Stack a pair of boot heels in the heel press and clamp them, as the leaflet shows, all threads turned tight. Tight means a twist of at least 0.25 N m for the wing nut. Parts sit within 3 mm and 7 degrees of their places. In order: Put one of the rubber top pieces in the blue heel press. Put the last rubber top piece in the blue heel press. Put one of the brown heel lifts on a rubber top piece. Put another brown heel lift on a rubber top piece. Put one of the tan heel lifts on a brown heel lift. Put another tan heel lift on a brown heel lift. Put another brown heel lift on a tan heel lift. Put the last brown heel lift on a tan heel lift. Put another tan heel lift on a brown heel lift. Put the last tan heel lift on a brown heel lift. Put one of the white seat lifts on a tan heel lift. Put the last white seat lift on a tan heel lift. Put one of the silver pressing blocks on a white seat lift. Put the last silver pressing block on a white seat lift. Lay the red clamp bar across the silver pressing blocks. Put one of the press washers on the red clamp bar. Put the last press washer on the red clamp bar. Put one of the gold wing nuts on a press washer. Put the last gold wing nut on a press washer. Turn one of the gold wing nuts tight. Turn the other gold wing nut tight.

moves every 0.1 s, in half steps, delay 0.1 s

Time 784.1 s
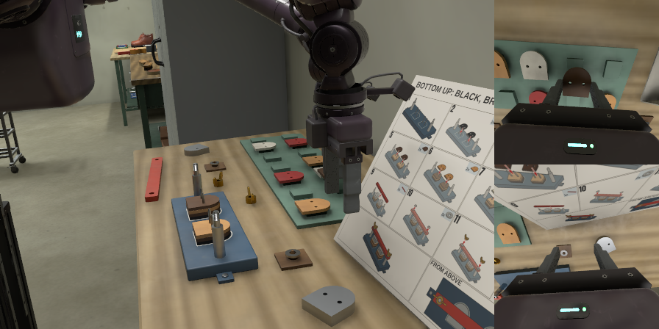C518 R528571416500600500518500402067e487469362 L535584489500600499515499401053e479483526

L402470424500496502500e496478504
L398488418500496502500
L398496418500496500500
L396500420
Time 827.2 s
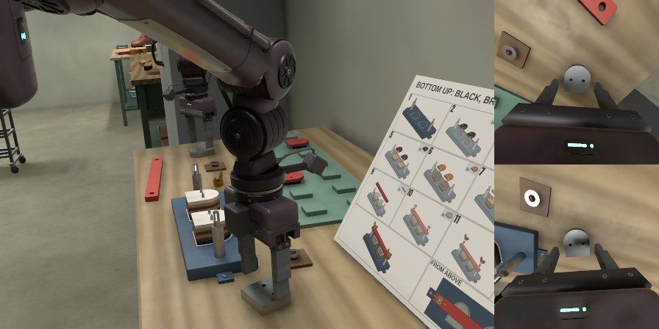C518 R498593399500600500552500414070e463486345 L461593580500600500437500577070e395488577

R498524500500500500460 L498522500500500500460
R496514497500500500460 L496514499500500500460
R498506498500500500460 L498506500500500500460
R498502498 L498502500
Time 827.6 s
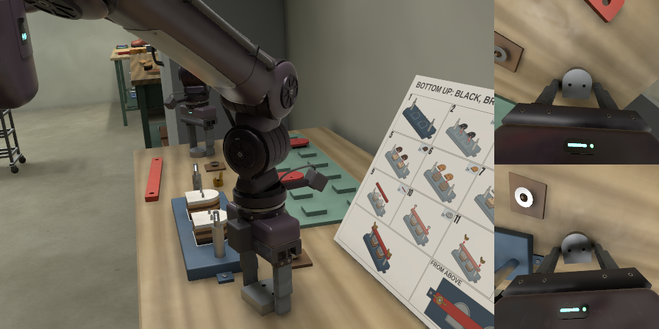C518 R498598399500600500552500414066e465487347 L461598581500600500437500577064e397490577

R498500500500500500460 L498500498500500500460
R498500500500500500490 L498500498502500500490
R498500500500500500490 L498500498500500500490
R498500500500500500490 L498500500500500500490
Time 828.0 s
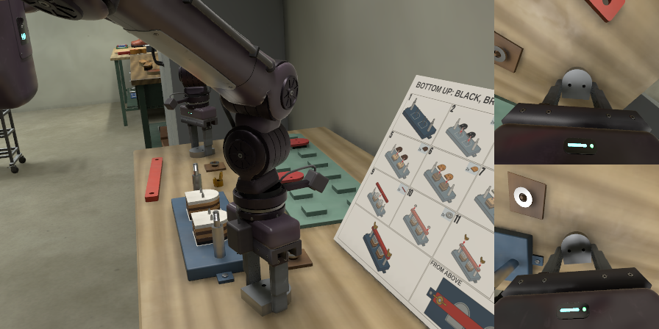C518 R498598399500600500552500414054e466487347 L461598580500600500437500577053e397491577

hold
hold
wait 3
R498490500 L497484495500504500500
R498474500 L498464488500510500500e498482502
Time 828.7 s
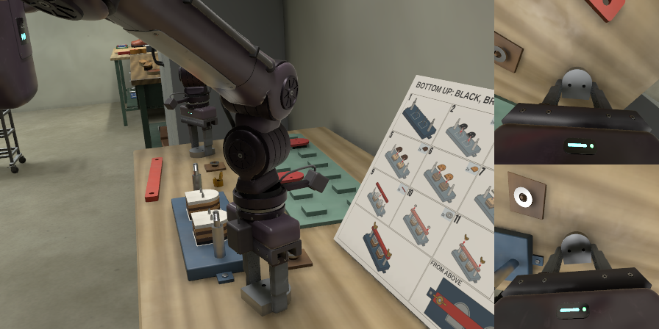C518 R498598399499600500552500414054e466487347 L461598580500600500437500578053e397491577

R495446503500502498500 L502432466500530498500
R487422506500506498500 L504406438500554500500
R472410522500518500500 L504400412502576500500
R457412538500528502500 L507412396500594500500e522462491
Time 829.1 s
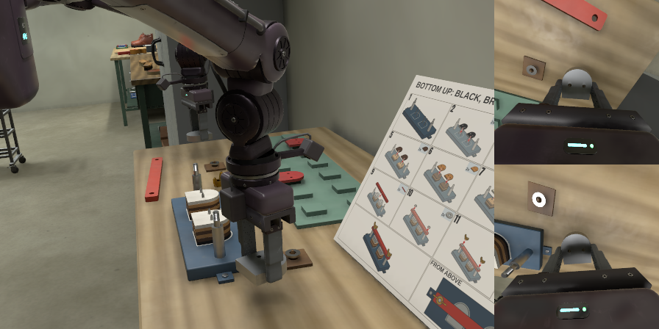C518 R497585401501600500548500412054e462484344 L462582571500600500464500593053e394485578

R452430547500534500500 L508446390500600502500e541468486
R451454549500534500500 L508480388500602502500e554482482
R464476537500524502500 L511496386500602500500e558486479
R481492519500512502500 L508498388500602500500e563488474
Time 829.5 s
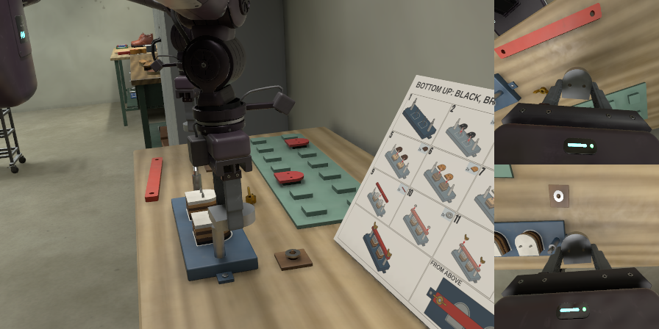C518 R487572411501600500526500403054e463480345 L464573546500600501540500592053e400479576

R491498507502506500500 L507496386500602500500e568486467
L507496386500600500500e574486459
L506498388500600500500e577486450
L508498388498602500500e576488444
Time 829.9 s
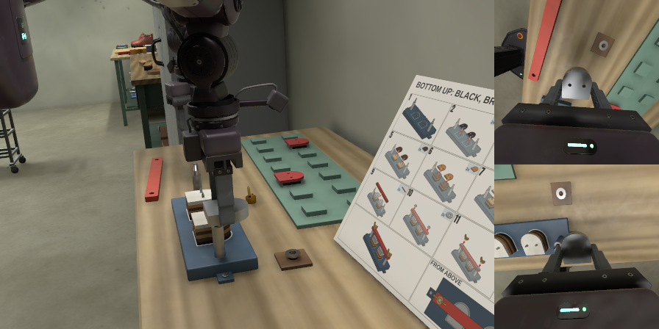C518 R485571412500600500521500402054e464480346 L466572521500600501593499537053e414475569

L508500390500600500500e575488435
L508498390500600500500e573488429
L506498390500600500500e568488422
L506498390500600500500e563486413
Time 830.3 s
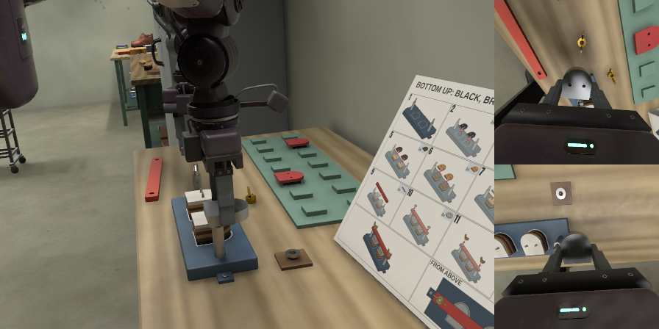C518 R485571412500600500522500402054e464480346 L469573496500600501592500460053e431472554

L508498392500600500500e556486408
L507500398498594500500e545488410
L503506417498576500500
L501514443500556500500
